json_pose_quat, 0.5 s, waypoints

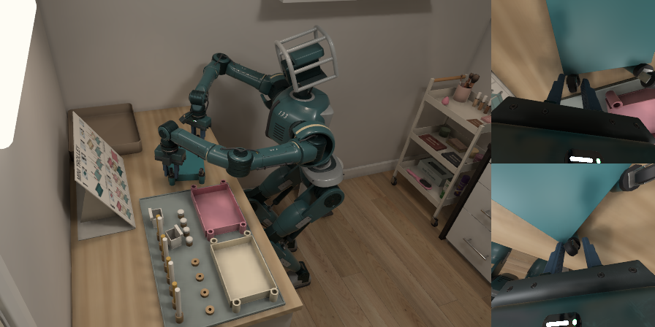R 442 -124 56, 0 0 -100, 74 -67 1, 34. L 575 111 54, 0 0 -100, -90 43 0, 31. Base. Camera 592 1320 1049, -20 -76 -61, -98 21 7
{"right": {"position": [0.442, -0.124, 0.056], "rotation": [0.003, 0.914, 0.405, 0.000], "gripper": 0.034}, "left": {"position": [0.575, 0.111, 0.054], "rotation": [0.000, -0.533, 0.846, -0.003], "gripper": 0.031}, "base": [0.000, 0.000, 0.000]}

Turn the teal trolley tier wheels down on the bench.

{"right": {"position": [0.444, -0.120, 0.094], "rotation": [0.003, 0.913, 0.409, 0.000], "gripper": 0.032}, "left": {"position": [0.569, 0.114, 0.095]}}
